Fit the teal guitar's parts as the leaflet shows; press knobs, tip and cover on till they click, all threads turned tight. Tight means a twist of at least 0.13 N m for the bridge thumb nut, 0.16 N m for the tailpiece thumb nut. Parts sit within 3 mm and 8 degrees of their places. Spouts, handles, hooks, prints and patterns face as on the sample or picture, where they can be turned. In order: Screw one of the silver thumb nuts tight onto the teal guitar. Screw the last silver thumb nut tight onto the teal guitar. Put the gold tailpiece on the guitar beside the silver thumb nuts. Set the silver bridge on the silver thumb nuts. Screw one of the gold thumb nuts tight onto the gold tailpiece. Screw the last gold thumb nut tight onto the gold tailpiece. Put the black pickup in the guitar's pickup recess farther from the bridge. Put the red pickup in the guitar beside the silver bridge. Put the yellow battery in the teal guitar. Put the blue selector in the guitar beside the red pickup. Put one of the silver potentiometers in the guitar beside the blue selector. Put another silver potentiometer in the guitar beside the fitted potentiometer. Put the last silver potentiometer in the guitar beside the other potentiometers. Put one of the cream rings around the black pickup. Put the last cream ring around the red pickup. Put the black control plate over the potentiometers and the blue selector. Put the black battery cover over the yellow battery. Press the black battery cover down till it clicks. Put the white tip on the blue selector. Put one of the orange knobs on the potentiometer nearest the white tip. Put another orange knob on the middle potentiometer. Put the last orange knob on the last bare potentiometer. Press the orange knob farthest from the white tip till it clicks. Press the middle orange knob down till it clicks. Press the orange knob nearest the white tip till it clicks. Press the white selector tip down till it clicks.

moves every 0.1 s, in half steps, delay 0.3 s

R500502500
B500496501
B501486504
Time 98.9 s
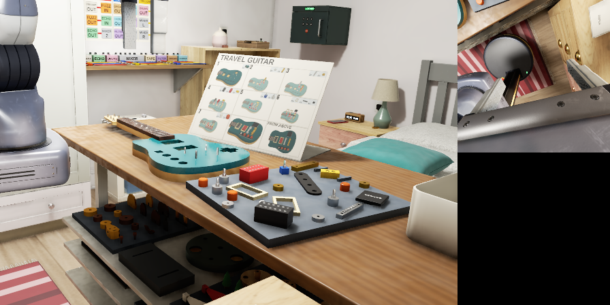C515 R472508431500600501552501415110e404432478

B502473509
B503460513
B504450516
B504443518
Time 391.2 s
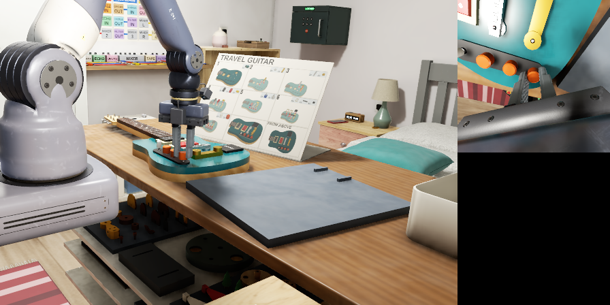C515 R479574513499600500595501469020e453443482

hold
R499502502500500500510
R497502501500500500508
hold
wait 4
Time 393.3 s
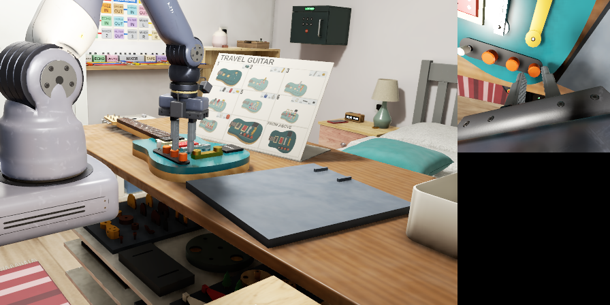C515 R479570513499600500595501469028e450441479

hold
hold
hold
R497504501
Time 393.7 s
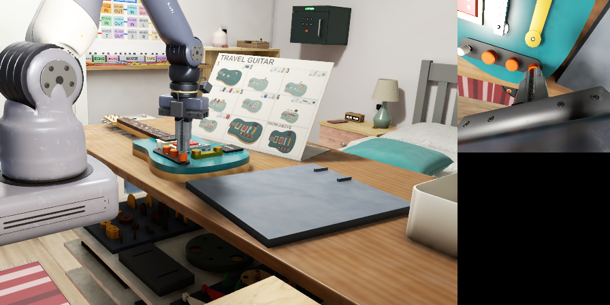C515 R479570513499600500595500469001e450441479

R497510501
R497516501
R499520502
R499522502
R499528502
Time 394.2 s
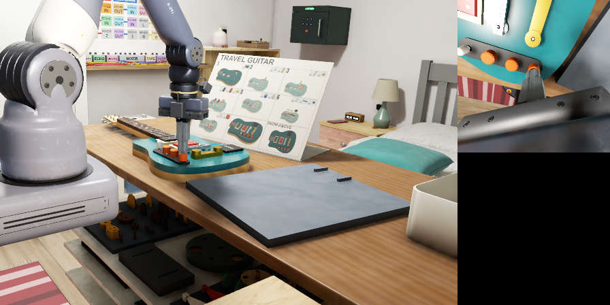C515 R479571513499600500595500469000e451442479

R497534501
R497536501
hold
hold
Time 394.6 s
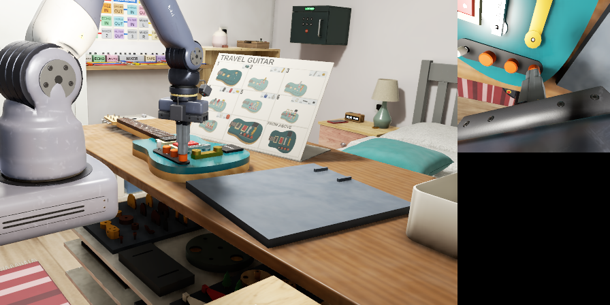C515 R479572513500600500595500469000e452442481

R497522501
R496508503
R490490511
R482474522
R473480536
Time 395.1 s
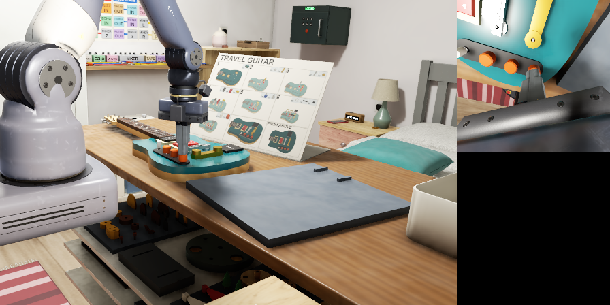C515 R479572513500600500595500469000e452442481

R467502542
R478518529
R492526512
R497526501
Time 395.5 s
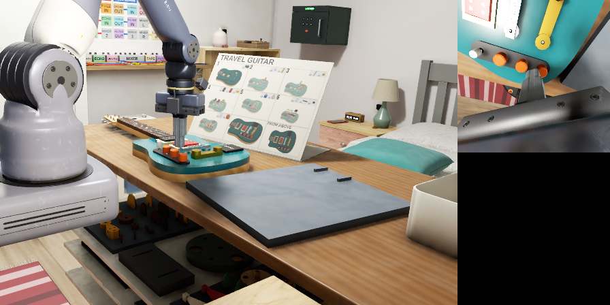C515 R476568517500600500595500469000e448441480

R498524499
R498528499
R498534499
R498534499
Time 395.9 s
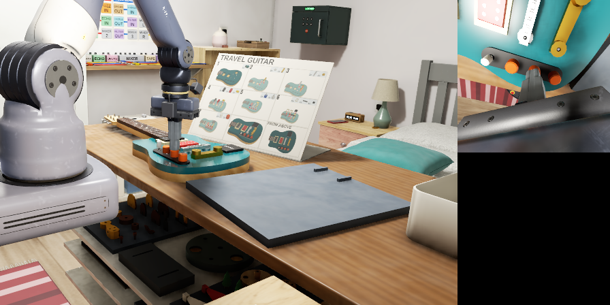C515 R473572521500600500595500469000e448443485

hold
hold
R498522499
R496508500
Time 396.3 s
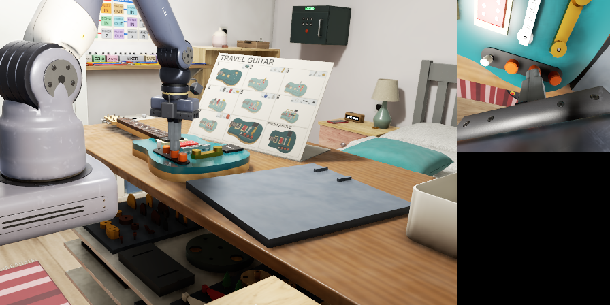C515 R473572521500600500595500469000e449443485

R491490509
R483474520
R473480536
R467502542
R478520529
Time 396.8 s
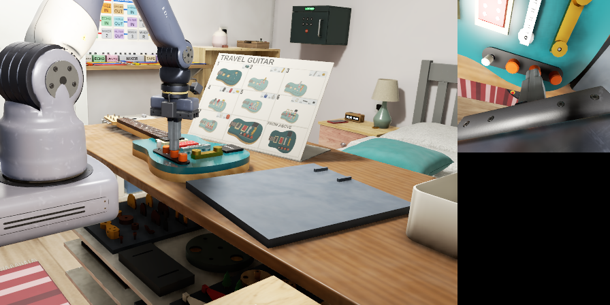C515 R473571522499600499595500469000e448443484

R492526512
R499526502
R497524501
R497530501
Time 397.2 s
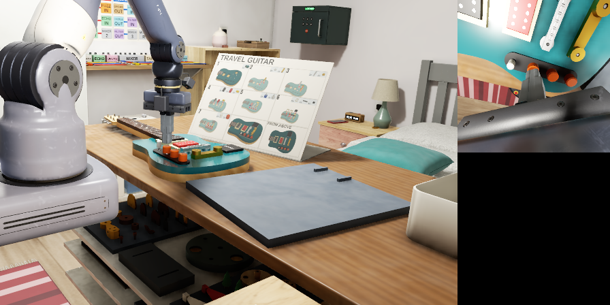C515 R467570528500600499595500469000e445444487

R497536501
R498536499
hold
hold
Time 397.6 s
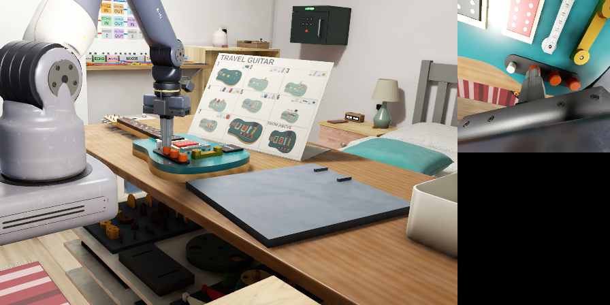C515 R467572529500600500595500469000e446445489

R498522499
R497508501
R490490511
R482474522
R472480533
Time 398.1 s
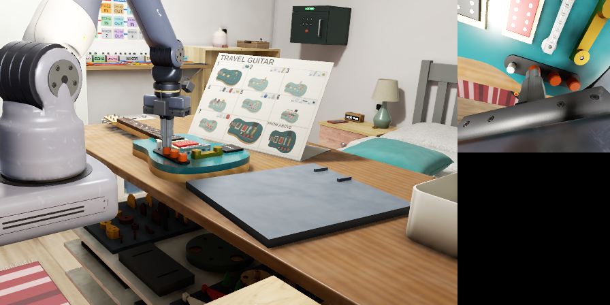C515 R467572529500600500595500469000e446445489

R469500538
R479516528
R493524510
R499526502
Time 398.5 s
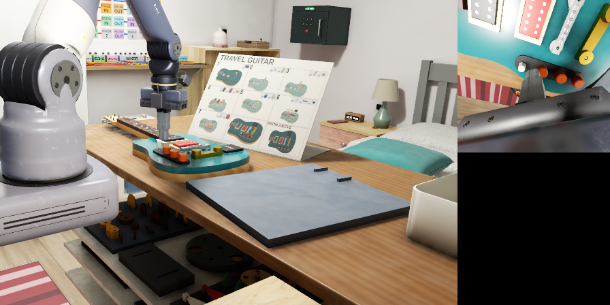C515 R464568533500600500595500469000e443444489

R498530499
R498534499
R498534499
hold
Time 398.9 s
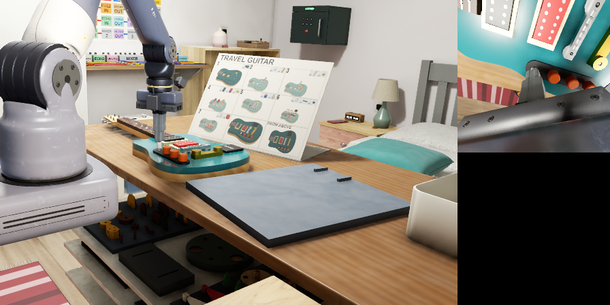C515 R461571537500600500595500469000e442446492

R498534499
hold
hold
R498524499
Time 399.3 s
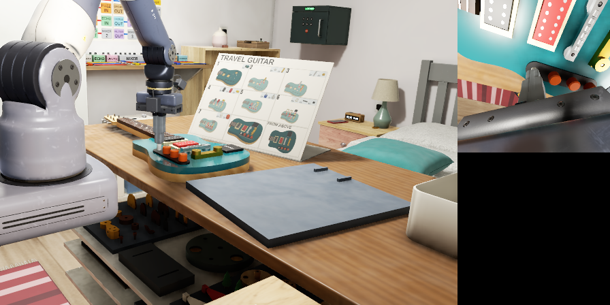C515 R461572537500600500595500469000e443446493

R498510499
R498484499
R500452500
R504426500
R508416502
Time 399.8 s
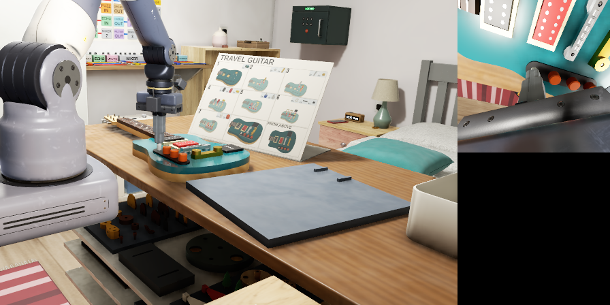C515 R461571536499600499595500469000e442446493

R523416507500502500500
R537422515
R547436517
R550452517
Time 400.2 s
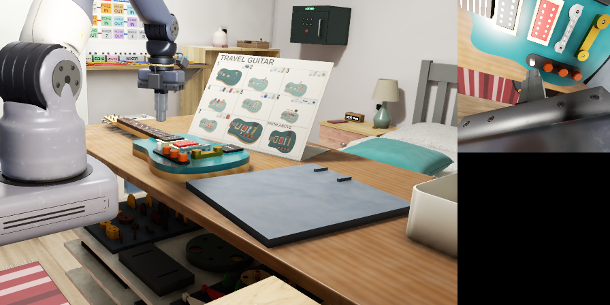C515 R463555537499600500595500469000e439440483

R538470513
R522484509
R511494505
hold
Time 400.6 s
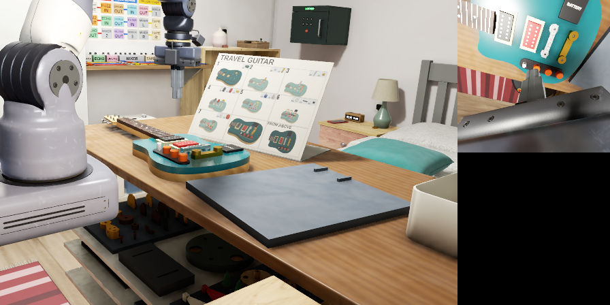C515 R473541540499600500595501468000e440439479

hold
R496504503
hold
hold
hold
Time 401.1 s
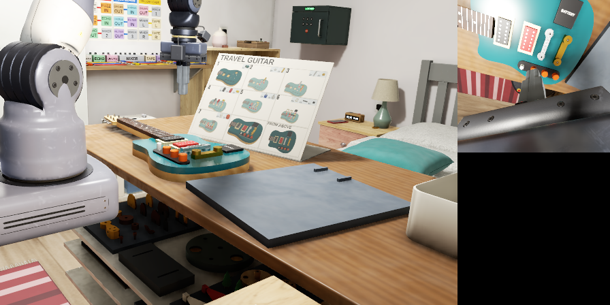C515 R476540541499600500595501468000e441439479

R497504501
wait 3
R497502501500500500540
R497502501500500500540
R499502502500500500540
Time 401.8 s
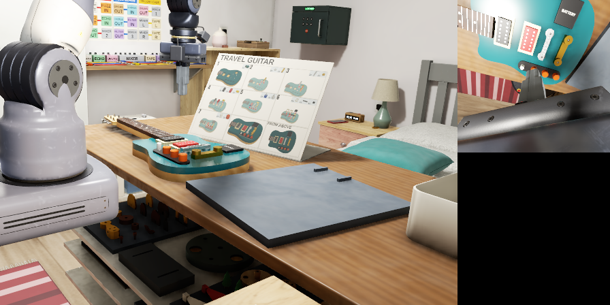C515 R476540541499600500595501468000e441439479

R499502502500500500540
R497502501500500500540
R497502501500500500534
hold
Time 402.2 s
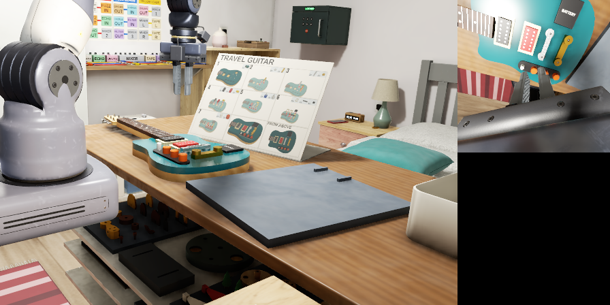C515 R476540541499600500595501469022e441439479

hold
hold
hold
hold
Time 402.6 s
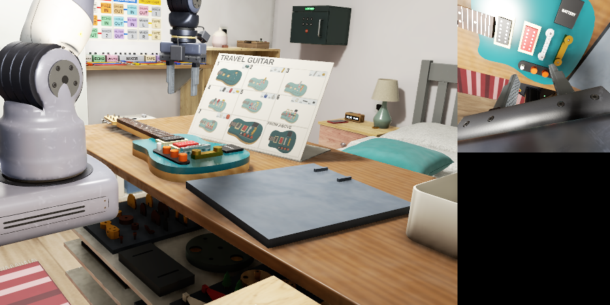C515 R476540541499600500595501469058e441439479

hold
hold
hold
hold
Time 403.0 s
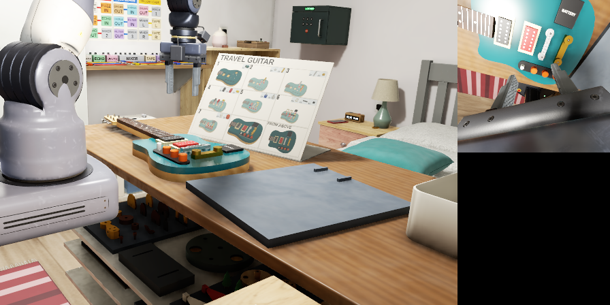C515 R476540541499600500595501469060e441439479

hold
hold
hold
hold
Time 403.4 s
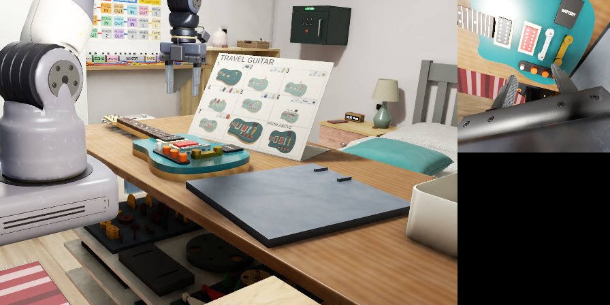C515 R476540541499600500595501469060e441439479

done
